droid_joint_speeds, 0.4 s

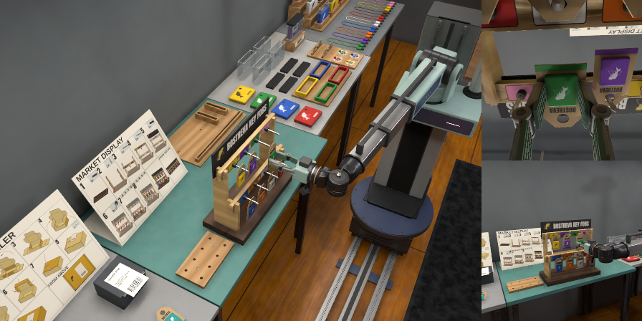R joints 11 84 148 148 -91 -82 -84, 779 -368 1033, -4 -100 0, 100 -4 0, 35. Torso joints 626. Base. Camera 1893 95 2148, -64 -35 -68, -48 88 0

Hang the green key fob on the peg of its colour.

[0.07, 0.00, 0.007, 0.007, -0.01, 0.05, -0.02, 0.70, 0.000, 0.000, 0.000, 0.000]
